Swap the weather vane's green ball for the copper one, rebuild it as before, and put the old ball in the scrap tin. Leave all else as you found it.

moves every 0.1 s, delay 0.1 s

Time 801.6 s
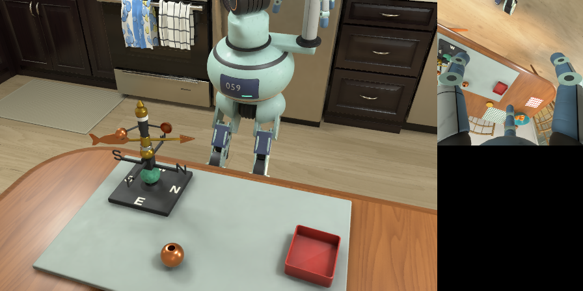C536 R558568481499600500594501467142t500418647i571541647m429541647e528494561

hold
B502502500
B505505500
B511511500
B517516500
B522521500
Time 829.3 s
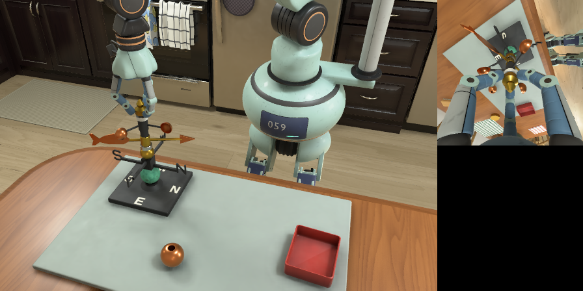C536 R458611442500600500598500518028t500479646i519511647m480511646e522507483

R500500500500552499500t500499500
R500500500500554500500t500498500
R500500500500554500500t500498501
R500500500500553500500
R500500501500553500500
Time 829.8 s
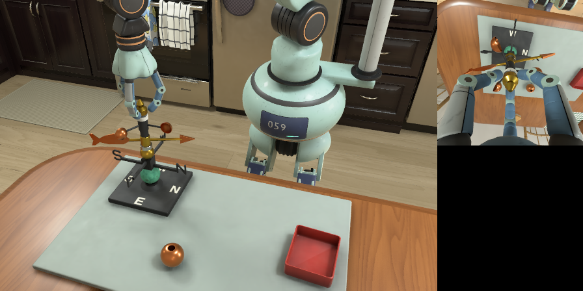C536 R458611442500600500569500428031t500476646i520512646m480512647e522507483

R500500500499554500500
R500500500499554499500
R501500500500554499500
R500500500500554500500
R500500500500554500500
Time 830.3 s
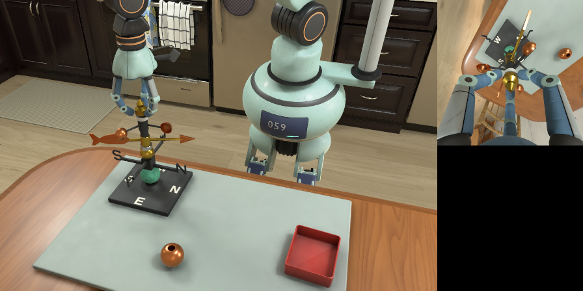C536 R459611442500600500475500403032t500476647i520512646m480512647e522507483

R500500500500555499500
R500500500500554499500
R500500500500553500500
R500500500500555500500
R500500500499554500500
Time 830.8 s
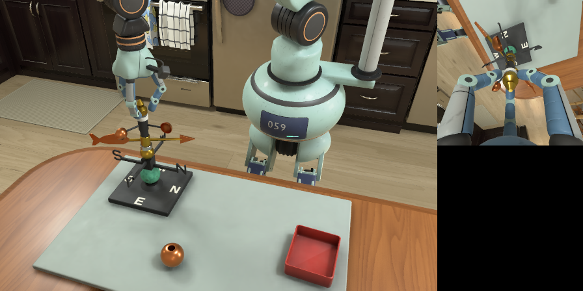C536 R459611442500600500404500472032t500476647i520512646m480512647e522507483

R500500500499554500500
R500500500500554500500
R500500499500554499500
R500500499500554499500
R500500500500554500500
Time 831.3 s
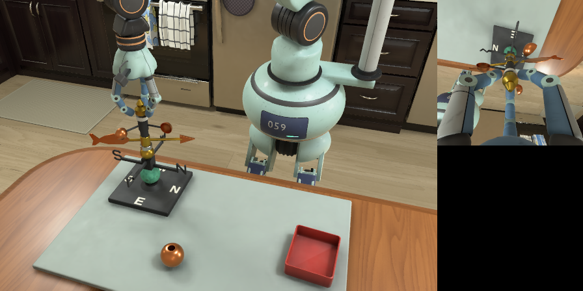C536 R459611442500600500427500568032t500476647i520512646m480512647e522507483

R500500500500553500500
R500500500500554500500
R500500500500554500500
R500500500500553500500
R500500500500554500500
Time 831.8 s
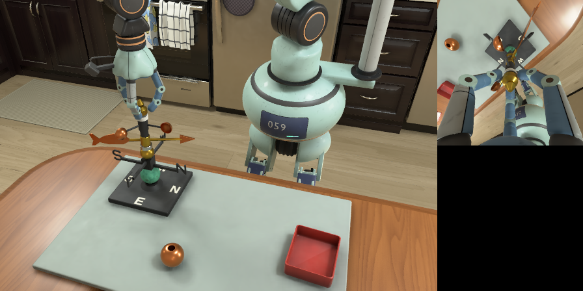C536 R459611442500600500520500598032t500476647i520512646m480512647e522507483

R500500500500550500500
R500500500500531500500
R500500500500512500500
hold
hold
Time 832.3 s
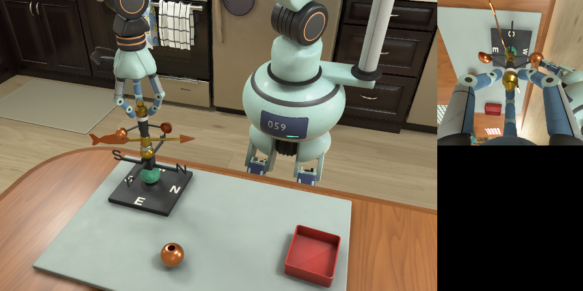C536 R458611442500600500571500570032t500476647i520512646m480512647e522507483

R500500500500497500500t500505500i497498500m504498500
R500500500500495500500
R500500500500495500500t500505500i497498500m504497500
R500500500500491500500t500505500i496498500m500499500
R500500500500474500500t500501500i499499501
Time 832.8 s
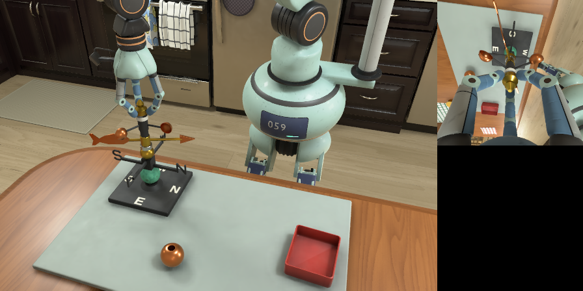C536 R459611442500600500566500575025t500480647i518511646m482510647e522507483

R500500500500456500500t500506497i494496497m509496496
R500500500500448500500t500510495i489492493m515493493
R500500500500446500500t500513494i485490491m517492492
R500500500500445500500t500514493i484489490m517491490
R500499500500445500500t500515493i483488490m519490490
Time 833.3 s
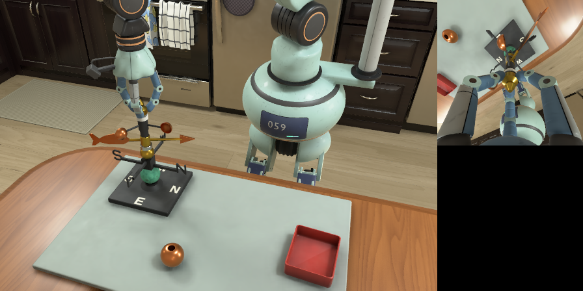C536 R458612442500600500486500599021t500482647i516511646m484509646e522507483

R500499500500446501500m518490490
R500499500500446501500
R501499500500446500500
R500499500500445500500
R500499501500445500500
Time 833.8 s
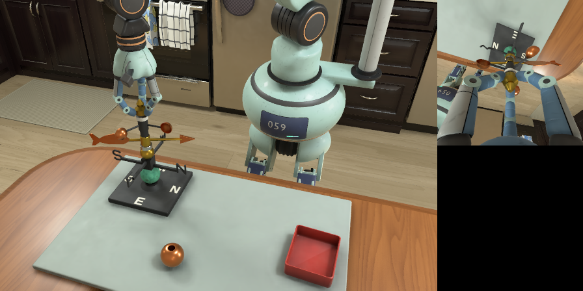C536 R459612442500600500408500539021t500482646i516510646m484510646e522507483

R500499501500446500500
R500499500500446500500
R500499500500445501500i483487489
R500499501500446501500
R500499501500446500500
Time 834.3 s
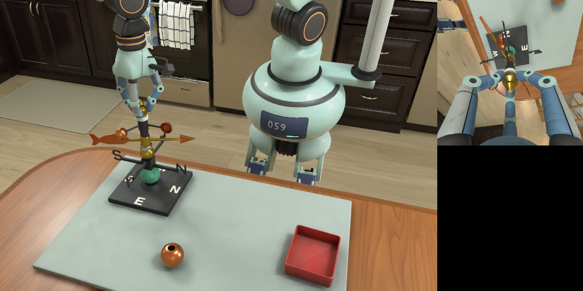C536 R459611442500600500419500441021t500482646i516510646m484510646e522507483

R500499500500445500500
R500499500500445501500
R500499501500446501500
R500499501501446500500
R500499500501445500500
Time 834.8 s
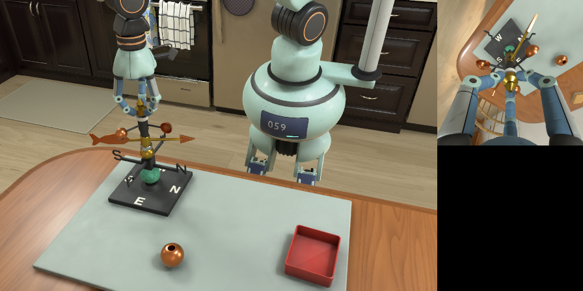C536 R458611442500600500508500400021t500482646i516510646m484510646e522507483

R500499500500446500500
R500499501500446501500
R500499501500446501500
R500499500500445500500
R500499500500446500500
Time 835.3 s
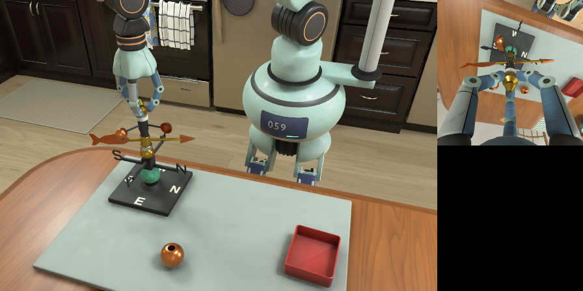C536 R459611442500600500590500456021t500482646i516510646m484510646e522507483

R500499500500446500500
R500499500500450501500
R500499500500469501500
R500499500500489500500
Rt500510495i489489493m511493494
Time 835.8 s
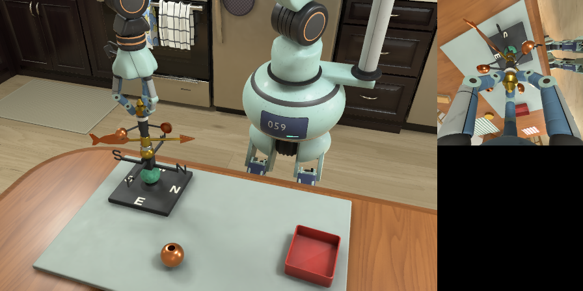C536 R459611442500600500594500533021t500482646i516510646m484510646e522507483

hold
Rt500508497i491492495m509494496
R499499500500502500500t500503499i497498499m503498499
R500499500500504500500t500499500i500501500m499501500
R500500500500505500500t500497500i502502500m498502500
R500500500500509500500t500497499i503502499m497502499
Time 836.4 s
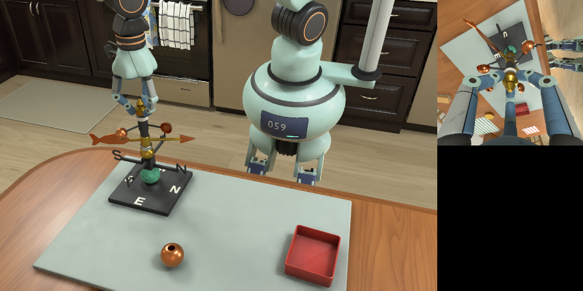C536 R459611442500600500595500530024t500481647i518510647m483510647e522507483

R500500500500526500500
R500500500500544500500t500498500i501501500m498500500
R500500500500552500500
R500500500500554499500i500500501
R500500500500554499500t500499500i501500500m499500500
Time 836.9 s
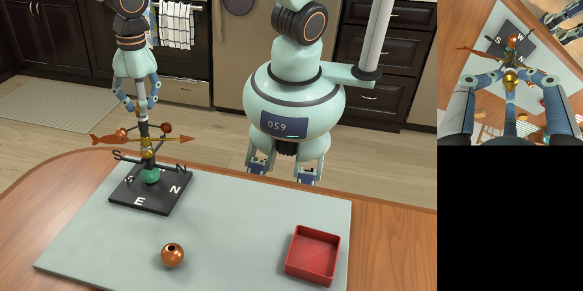C536 R458611442500600500596500472031t500477646i520512646m480512646e523507483

R500500501500554500500
R500500501500555500500
R500500500500554500500
R500500500500554499500
R501500500499554499500
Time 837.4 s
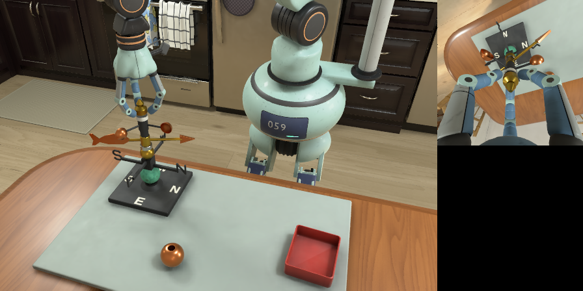C536 R458611442500600500526500403032t500476646i521512646m479512646e523507483

R500500500500555500500
R500500500500554500500
R500500499500553500500
R500500500500554500500
R500500500499554499500
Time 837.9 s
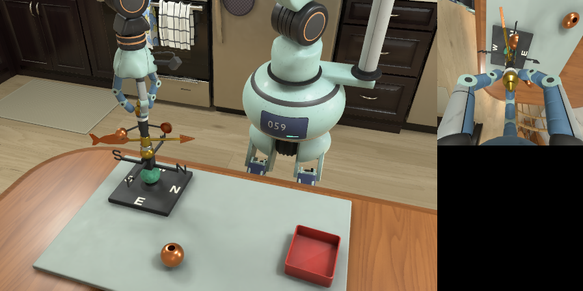C536 R459611442500600500431500428032t500476646i521512646m479512646e523507483

R500500500499554499500
R500500500500555500500
R500500499500553500500
R500500499500554500500
R500500500500554500500
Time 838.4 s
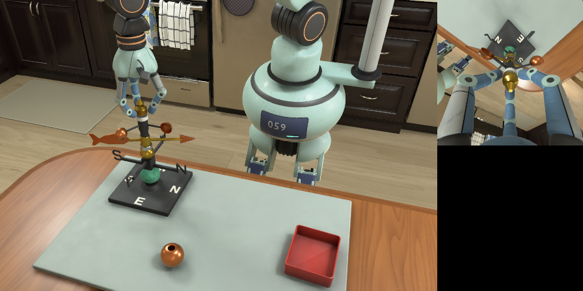C536 R459611442500600500402500522032t500476646i521512646m479512646e523507483

R500500500500554500500
R500500500500554499500
R500500500499554499500
R500500500500554500500
R500500500500554500500
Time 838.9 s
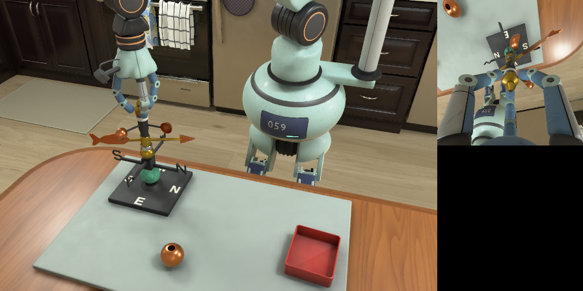C536 R459611442500600500469500595032t500476646i521512646m479512646e522507483

R500500500500554500500
R500500500500553500500
R500500500500550500500
R500500500500532500500
R500500500500511500500
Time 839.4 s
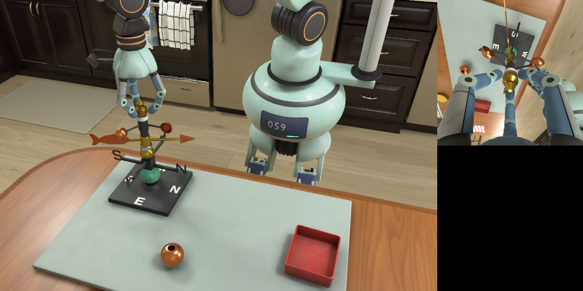C536 R459611442500600500563500578032t500476646i521512646m479512646e523507483

hold
hold
R500500500500498500500t500504500i497498500m504498500
R500500500500496500500
R500500500500494500500t500504500i497498500
